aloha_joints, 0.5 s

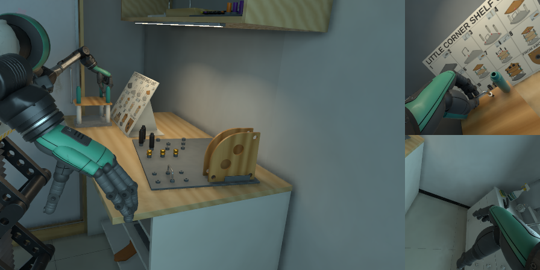R joints -4 54 42 103 64 -87 -12, 401 -548 1035, 0 0 -100, 100 0 0, 96, tips 15 -12 123, 21 106 124, 4 106 125, -13 107 122, -28 104 102. L joints -7 54 73 62 55 -83 -45, 222 799 973, 4 2 -100, -94 -35 -4, 2, tips 16 -39 125, 24 -56 125, 6 -56 125, -10 -43 56, -22 -41 51. Torso joints 301. Base. Camera 494 -1023 1303, 14 95 -29, 99 -12 8
[-0.127, 0.940, 1.267, 1.086, 0.967, -1.444, -0.786, 0.02, 0.016, -0.039, 0.125, 0.024, -0.056, 0.125, 0.006, -0.056, 0.125, -0.010, -0.043, 0.056, -0.022, -0.041, 0.051, -0.077, 0.938, 0.740, 1.793, 1.119, -1.523, -0.213, 1.00, 0.015, -0.012, 0.123, 0.021, 0.106, 0.124, 0.004, 0.106, 0.125, -0.013, 0.107, 0.122, -0.028, 0.104, 0.102, 0.301, 0.000, 0.000, 0.000]

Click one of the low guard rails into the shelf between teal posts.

[-0.122, 0.922, 1.258, 1.072, 0.972, -1.424, -0.814, 0.00, 0.017, -0.049, 0.121, 0.023, -0.050, 0.124, 0.006, -0.052, 0.123, -0.010, -0.043, 0.055, -0.021, -0.041, 0.052, -0.077, 0.938, 0.740, 1.794, 1.119, -1.523, -0.213, 1.00, 0.015, -0.012, 0.123, 0.021, 0.106, 0.124, 0.004, 0.106, 0.125, -0.013, 0.107, 0.122, -0.028, 0.104, 0.102, 0.301, 0.000, 0.000, 0.000]
